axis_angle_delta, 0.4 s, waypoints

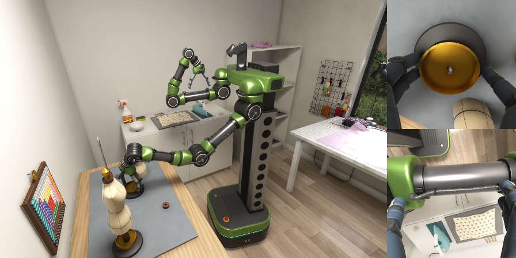R 252 -229 1283, 0 0 -100, 100 0 0, 126, tips 0 -75 146, 12 74 147, -12 74 147. L 769 282 897, 0 0 -100, 79 -61 0, 86, tips 0 52 145, 12 -52 147, -12 -51 147. Base. Camera 575 1137 1599, -17 -89 -43, -98 21 -5

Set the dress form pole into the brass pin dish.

right position: 0.0 0.0 0.0
left position: 0.2 -0.1 1.9; rotation: 0.23 -0.55 -0.80 2.9; gripper: 8.7; thumb: 0.0 0.1 0.0; index: 0.0 0.0 0.0; middle: 0.0 0.0 0.0
base: 0.0 0.0 0.0
